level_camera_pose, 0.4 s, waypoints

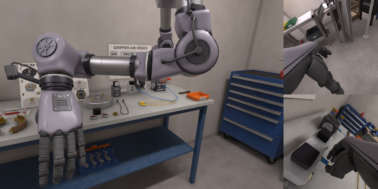R -12 349 1298, 0 100 1, 86 0 50, 15, tips 14 32 123, 22 63 125, 5 62 125, -12 43 56, -28 40 52. L -189 232 286, -21 98 2, -53 -13 84, 96, tips 15 12 123, 26 -105 124, 5 -106 125, -16 -106 122, -40 -102 103. Base. Camera 1281, 1 30 95, 100 -3 0
R497587575500600501586500550015t500500500i500500500m500500500r500500500l500500500 L453558321479598502447487584096t500500500i500500500m500500500r500500500l500500500 B500500500

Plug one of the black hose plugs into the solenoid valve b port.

R488582556482593531590503543024t501495501i500503501m500504500r500498508l500498507
